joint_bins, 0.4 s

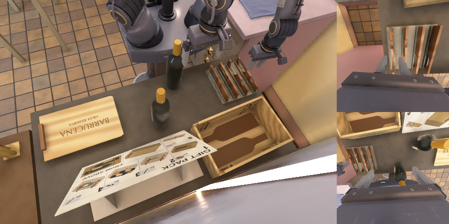R joints -40 21 -4 99 -15 73 43, 375 -34 1124, 0 0 -100, 0 -100 0, 110. L joints 5 24 -9 124 -32 32 6, 354 284 916, -1 1 -100, -14 -99 -1, 32. Torso joints 568. Base. Camera 721 -296 1625, -36 17 -92, 34 94 4

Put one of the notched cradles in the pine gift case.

128 128 128 128 128 128 128 255 128 147 115 131 125 100 151 74 128 128 128 128
